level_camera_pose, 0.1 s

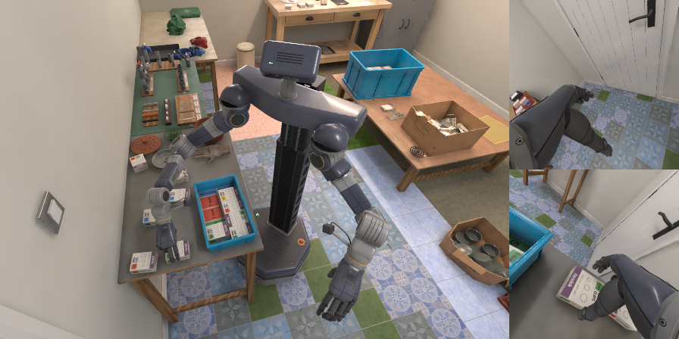R -311 1013 482, -1 100 0, 25 0 -97, 88, tips 15 -4 124, 24 98 125, 6 98 125, -10 40 66, -21 39 60. L 220 804 244, -18 98 1, 40 7 91, 96, tips 15 12 123, 21 -106 124, 4 -106 125, -13 -107 122, -28 -104 102. Base. Camera 1070, 1 74 67, 100 -1 0
R422753370499600500525500403088t500500500i500500500m500500500r500500500l500500500 L555701311482598501540507591096t500500500i500500500m500500500r500500500l500500500 B500500500

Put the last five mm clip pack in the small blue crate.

R422754371499600500525500403086t500503500i500497500m500498500r500500499
